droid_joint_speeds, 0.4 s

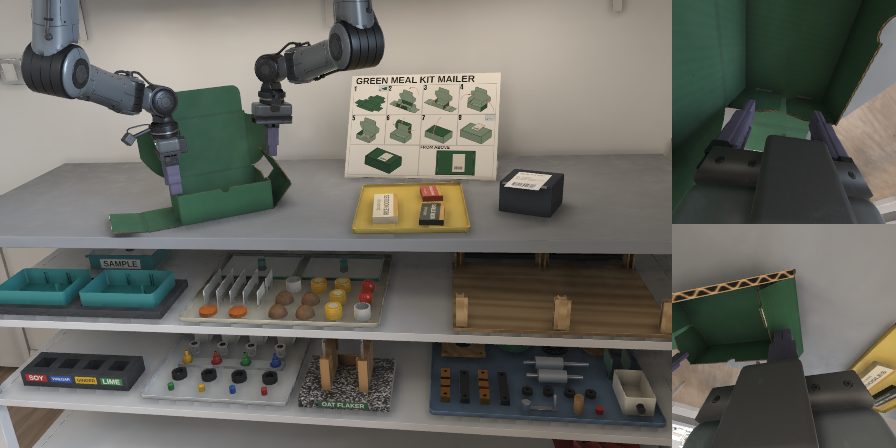R joints -12 1 -6 95 -42 -80 47, 330 -139 129, 0 11 -99, 0 -99 -11, 0. L joints 0 15 -32 84 -42 -71 -16, 328 121 85, 1 0 -100, -100 0 -1, 79. Torso joints 782. Base. Camera -1205 274 534, 87 -33 -36, -37 -93 -6

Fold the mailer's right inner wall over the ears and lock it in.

[0.25, 0.48, -0.98, -0.02, 0.62, 0.13, 0.44, 0.36, 0.00, 0.00, 0.00, 0.00, 0.00, 0.00, 0.00, 0.16, 0.000, 0.000, 0.000, 0.000]
